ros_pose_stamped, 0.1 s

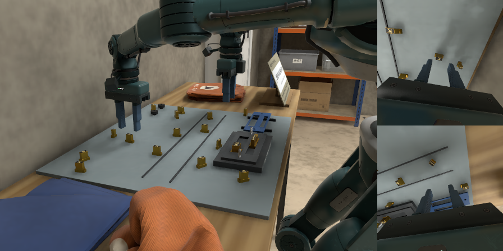R 381 -187 90, 0 0 -100, -8 -100 0, 40. L 593 67 55, 1 -1 -100, 100 -10 1, 39. Base. Camera 144 796 355, 33 -88 -34, -94 -35 -1
right_pose: {position: {x: 0.3811, y: -0.1871, z: 0.0903}, orientation: {x: -0.999, y: 0.042, z: 0.000, w: 0.001}}
right_gripper: {position: 0.0402}
left_pose: {position: {x: 0.5933, y: 0.0666, z: 0.0554}, orientation: {x: 0.740, y: 0.672, z: 0.001, w: 0.006}}
left_gripper: {position: 0.0391}
base: {forward: 0.0000, left: 0.0000, turn_left: 0.000}

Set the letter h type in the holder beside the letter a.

right_pose: {position: {x: 0.3811, y: -0.1873, z: 0.0903}, orientation: {x: -0.999, y: 0.043, z: 0.001, w: 0.002}}
left_pose: {position: {x: 0.5918, y: 0.0671, z: 0.0534}, orientation: {x: 0.740, y: 0.672, z: 0.001, w: 0.006}}
left_gripper: {position: 0.0261}
base: {forward: -0.0001, left: 0.0000, turn_left: 0.000}
